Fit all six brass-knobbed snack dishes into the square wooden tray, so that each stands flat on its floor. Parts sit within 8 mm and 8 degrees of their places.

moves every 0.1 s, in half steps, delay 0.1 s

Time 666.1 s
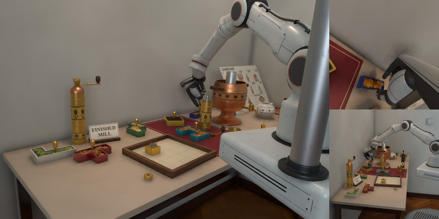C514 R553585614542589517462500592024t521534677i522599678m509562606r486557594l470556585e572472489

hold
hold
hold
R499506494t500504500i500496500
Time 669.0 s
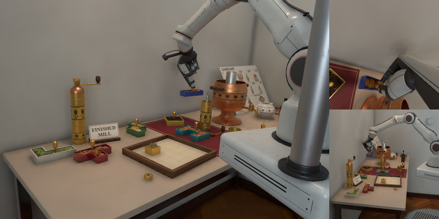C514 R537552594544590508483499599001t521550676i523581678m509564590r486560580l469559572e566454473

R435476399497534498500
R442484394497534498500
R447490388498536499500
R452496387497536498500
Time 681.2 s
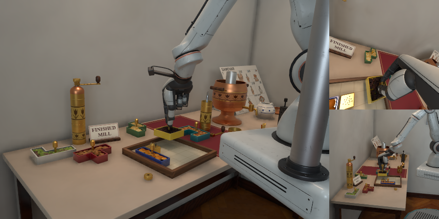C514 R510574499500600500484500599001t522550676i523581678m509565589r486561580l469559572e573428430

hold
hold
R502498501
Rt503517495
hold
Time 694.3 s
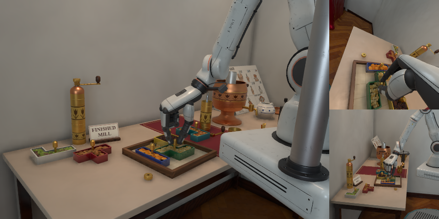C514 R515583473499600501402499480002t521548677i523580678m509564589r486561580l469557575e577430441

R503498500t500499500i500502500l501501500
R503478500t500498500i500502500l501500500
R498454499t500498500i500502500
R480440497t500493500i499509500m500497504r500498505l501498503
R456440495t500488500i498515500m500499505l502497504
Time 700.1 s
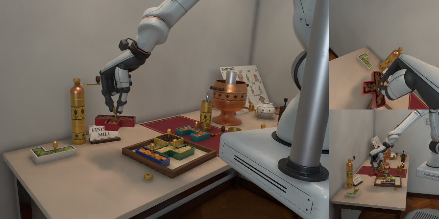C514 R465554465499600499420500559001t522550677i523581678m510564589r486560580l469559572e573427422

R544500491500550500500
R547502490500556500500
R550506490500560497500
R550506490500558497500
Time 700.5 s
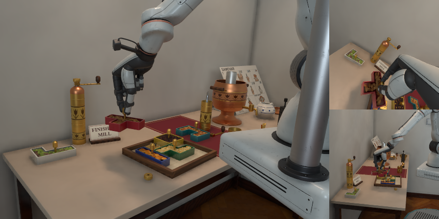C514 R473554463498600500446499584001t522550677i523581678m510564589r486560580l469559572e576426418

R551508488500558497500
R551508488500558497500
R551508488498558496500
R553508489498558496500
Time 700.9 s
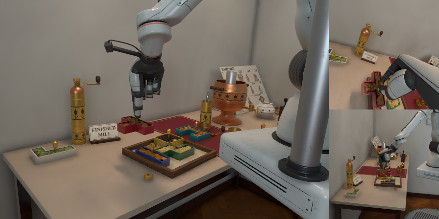C514 R484555461498600501487499599001t522550677i523581678m510564589r486560580l469559572e574426417

R551508488497558498500
R551508488497560498500
R551508488498560496500
R551508488498560496500
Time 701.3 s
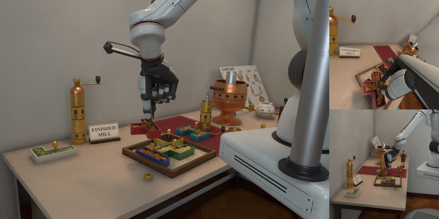C514 R495557459498600501531499595001t522550677i523581678m510564589r486560580l469559572e570427416

R552508487497560498500
R551508488497558498500
R553508489497558498500
R551512488497558498500
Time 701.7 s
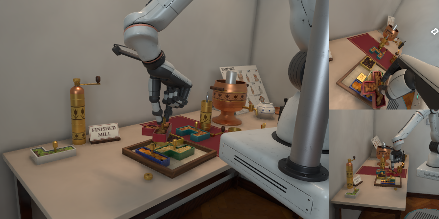C514 R505558457499600502569499572001t522550677i523581678m510564589r486560580l469559572e566429418

R548518489496558499500
R544534491496554499500
R539548492497544498500
R526554495497528498500
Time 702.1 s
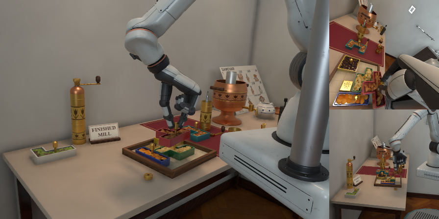C514 R516563455499600501593500537001t522550677i523581678m510564589r486560580l469559572e563430421

R512548497498512499500
R504526498
R503506500
hold
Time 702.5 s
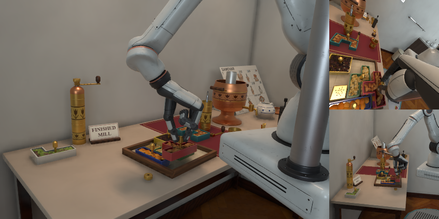C514 R519573455501600500597499524001t522550677i523581678m510564589r486560580l469559572e556434424

hold
R501498498t502520493r499501499l501499502
hold
Rl501499502
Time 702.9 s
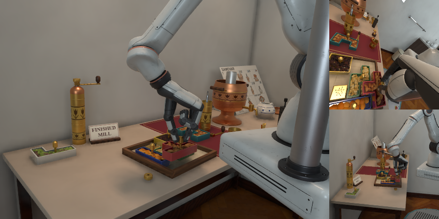C514 R519573455501600500597499525001t522550677i523581678m510564589r486560580l469559573e556434424

Rl501499502
hold
Rl502499501
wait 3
R506502499504498501500
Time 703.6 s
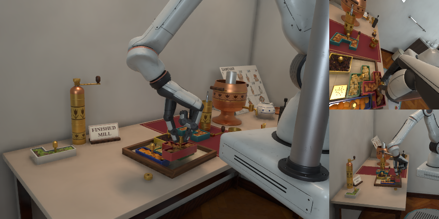C514 R519573454501600500597499525001t522550676i523581678m510564589r485561580l470557575e556434424

R507506498508494499500
R505506496
R503506500
R502510501
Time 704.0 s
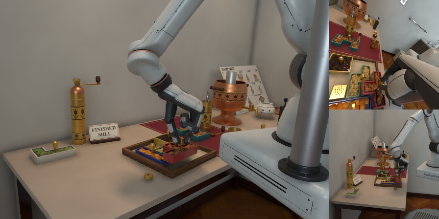C514 R520575454501600504596498527001t522550676i523581678m510564589r485561580l470557575e556434423

R503516500
R501520498
R502520501
R500516500
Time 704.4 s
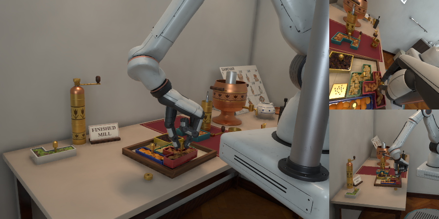C514 R520579454502600504596497527001t522550676i523581678m510564589r485561580l470557575e553435423

R501514498
R501512498
R501506498
R500502500
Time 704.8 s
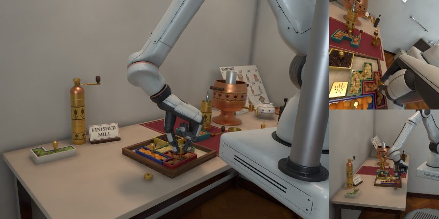C514 R520583454502600504596497527001t522550676i523581678m510564589r485561580l470557575e550437424

hold
hold
R503498500
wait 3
R504498501
hold
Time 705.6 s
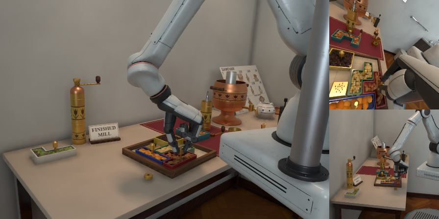C514 R520583454501600504596498527001t522550676i523581678m510564589r485561580l470557575e550437424

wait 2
R500500500t501510497i502490497l500499501
R500502500t500499500i500499500r500500499l500500501
Ri500501500r500500499l500501500
R503498500t500499500i500502500r500500499l501501500
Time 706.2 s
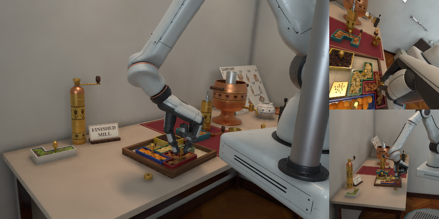C514 R520583454501600504596498527002t522549677i523582679m510564589r485561580l469556575e550437424

R503474500t500499500r499500500l501500500
R497450500500498500500t500498500i499503500r500500501
R474438501500486500500t500492500i498509500m500497504r500500504l501499503
R448442503500470500500t500487500i499514500m500499505r500499505l502497504
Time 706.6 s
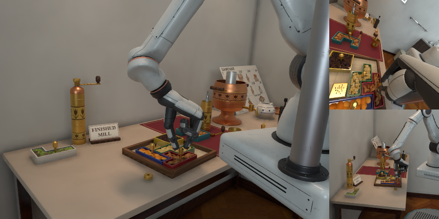C514 R519578454501600504596498528006t521547677i523584679m510564589r485560580l469557575e554435423

R420460507500456500500i499512500m499499510r501495506l502497504
R401484509500446500500r500497506l501499504
R391498509500440500500i500502499m500500504r500498505
R394500508500438500500m500500503
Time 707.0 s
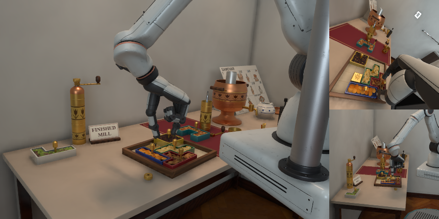C514 R503569456500600503583498556024t521535677i521599679m509562599r486556588l470554580e553435420

R394498508500438503500m500500503r500500503l501500502
R391498509500438503500m500500503r500500503l500500502
R391498509500440503500m500500503l500501502
R391498509500440503500m500500503r500501502
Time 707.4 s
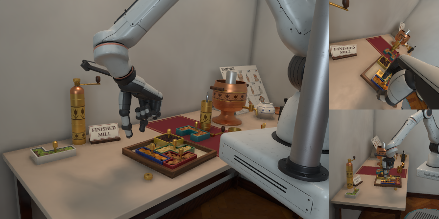C514 R479569457500600502549498587025t521534677i522599678m509562602r486556592l470554583e546439418

R388498509500438503500
R391500509500438503500
R390498510499438504500
R393498510499440504500
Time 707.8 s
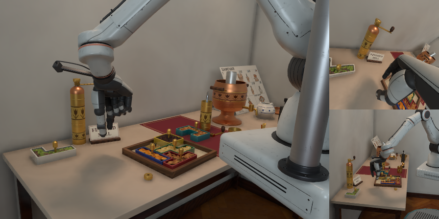C514 R455570459501600501505499600025t521534677i522599678m509562605r486557594l470555584e541443418

R391498509500438503500
R391498509500438503500
R391506509499440504500
R401518509499446504500
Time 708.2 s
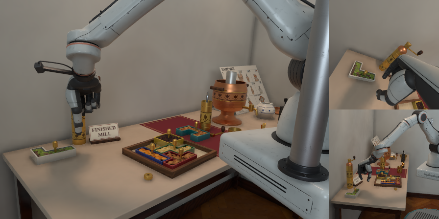C514 R431570461502600500460500592025t521534677i522599678m509562605r486557594l470555584e535449422

R425542507499458504500
R456560505499474504500
R482556501501488506500
R494542501
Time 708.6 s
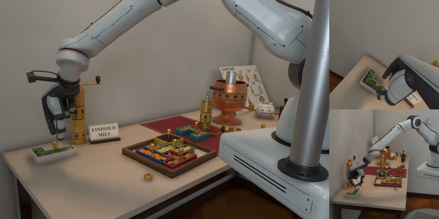C514 R415579462502600500434502575025t521534677i522599678m509562605r486557594l470555584e526459426

R500520500
hold
R503498500
hold
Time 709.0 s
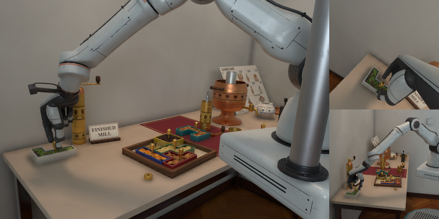C514 R413585462500600500432500574025t521534677i522599678m509562605r486557594l470555584e524462427

R503498500500500500500t500503500i500499500
R501500498t500505500i500496500
R502502497t500505500
Rt500504500i500496500
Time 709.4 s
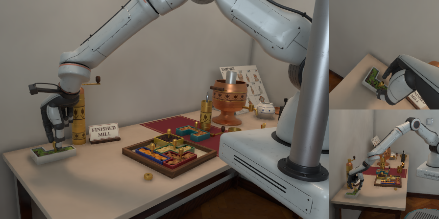C514 R414585462500600500432500574022t522537677i522598678m509562605r486557594l470555584e524462427

Rt500504500i500496500
R503498500t500504500
Rt500504500i500496500
Rt500504500i500496500
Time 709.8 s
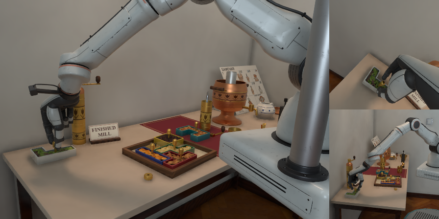C514 R414586462500600500432500574014t522542677i522593678m509562605r486557594l470555584e524462426

Rt500504500i500496500
Rt500504500i500496500
Rt500504500i500496500
Rt499504500i500495500
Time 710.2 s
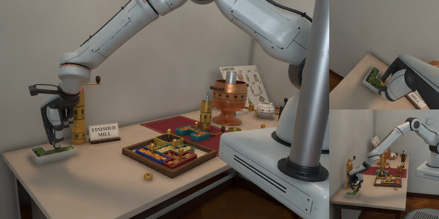C514 R414586462500600500432500574007t522547677i522589678m509562605r486557594l470555584e524462426

Rt499504500i500495500
Rt500504500i499500500
R501496498t500502499i500497499
Rt501509497i502490497m500500497r500500497l501501498
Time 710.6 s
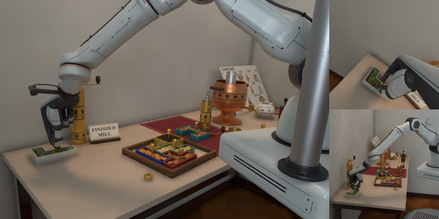C514 R414585462500600500432500574001t521551677i522586678m509562605r486557594l470555584e524462426

Rt502515494i503482494m500499495r500500496l501501496
Rt502518494i503481494r500500496
R503496500m500500495r500500496l501501496
R503494500i503483494m500500495r500500496l501501497
R503490500m500500496r500501496l500501497
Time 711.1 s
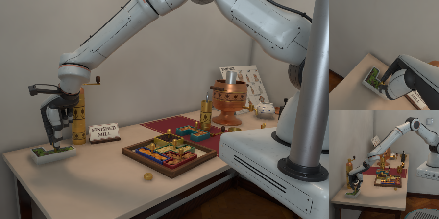C514 R414586462500600500432500574000t522552676i522583678m509561600r486557589l470556580e524462426

R503478500m500500496r500501496l500501497
R503462500m500500496r500501496l500501497
R508434499500506500500t502518494m500500496r499501496l500501497
R520404497500518500500m500501496r499501497l500501497
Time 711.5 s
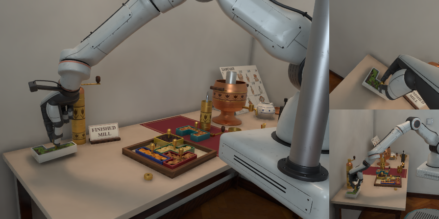C514 R414582462500600500432500574000t522552676i523583678m509562594r486558584l470558575e526460426

R532400494500532500500
R547420490498548499500m500502498r500502498
R557450490498556499500
R560470490500560497500
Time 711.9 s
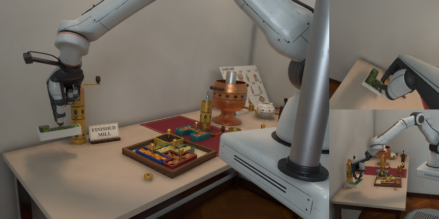C514 R420563461499600500451500587000t522552676i523583678m510563590r486559580l469559573e533451422

R560482490500560497500
R559490491500560497500
R560494493501560496500
R559498494501560496500
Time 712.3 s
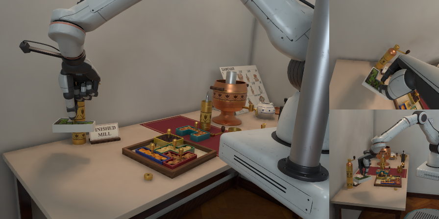C514 R433558459498600500495500600001t522552676i523583678m510564589r486560580l469559572e534449419

R558500496498562496500
R560500500498562496500
R556500505500560497500
R556500509500560497500
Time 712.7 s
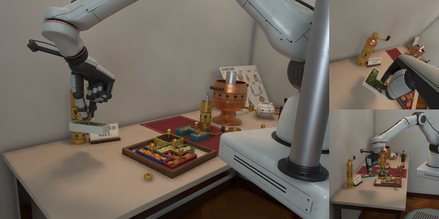C514 R445558459499600500539500592001t522552676i523583678m510564589r486560580l469559572e532451419

R555500513500562497500
R555498516500562497500
R554498518498560499500
R553500522497562498500
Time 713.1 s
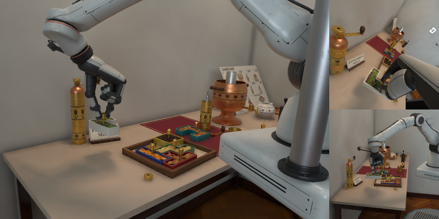C514 R456558462499600501576500565001t522552676i523583678m510564589r486560580l469559572e530454423

R551500528498562496500
R549500531500560497500
R548498533498560499500
R549498534498562499500
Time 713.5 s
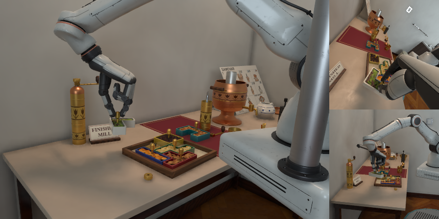C514 R467558467499600500597500525001t521552676i523583678m510564589r486560580l469559572e530456430

R548498536498560499500
R547498537498560499500
R547502540500560500500
R546508539500558500500
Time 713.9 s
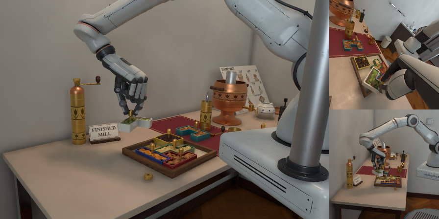C514 R477558475500600500598500478001t521552676i523583678m510564590r486560580l469559572e533456440

R542524534498554499500
R539546532498550499500
R529556522500534500500
R516552509500516500500
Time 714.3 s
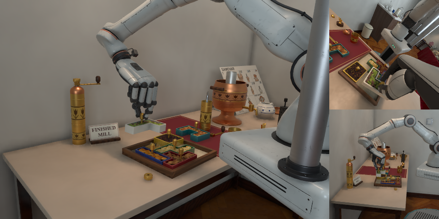C514 R486565483500600500580500439001t521552676i523583678m510564589r486560580l469559572e537458450

R506538502
R503514500
hold
hold
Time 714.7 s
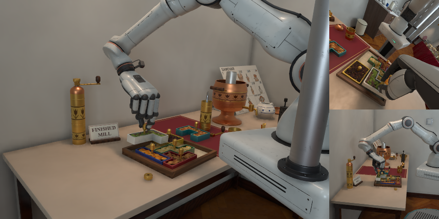C514 R487574485501600500575499434001t521552676i523583678m510564590r486560580l469559572e536461453

hold
Rt503518494r499501499l501499502
hold
Rl501499502
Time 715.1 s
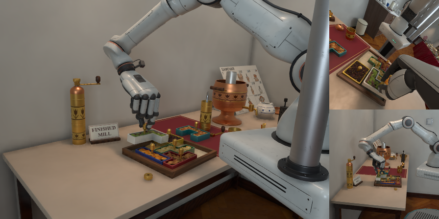C514 R488573485500600500575500434001t522552676i523583678m510564589r486561580l469558573e536461453

Rl501499502
hold
Rl501499501
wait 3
R500500497502500494500
R500504497505500486500
R498510499
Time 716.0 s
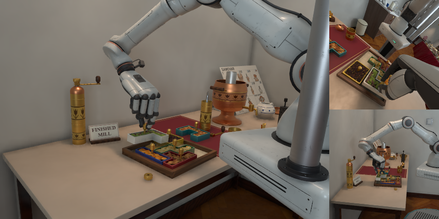C514 R488573485502600500575499434001t522552676i523583678m510564589r485561580l469557575e535462453

R500512500
R503512500
R504516498500500500500
R503518500
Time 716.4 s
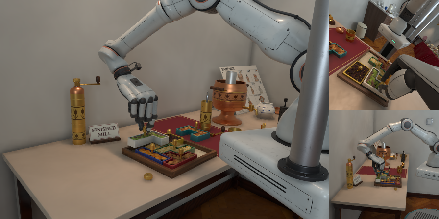C514 R487576485507600502575496434001t522552676i523583678m510564589r485561580l469557575e533465453

R503518500
R503516500
R503514500
R502510501
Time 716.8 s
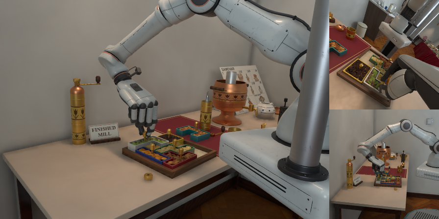C514 R488581485507600502575496434001t522552676i523583678m510564590r485561580l469557575e532467454

R501504498
R501500498
hold
hold
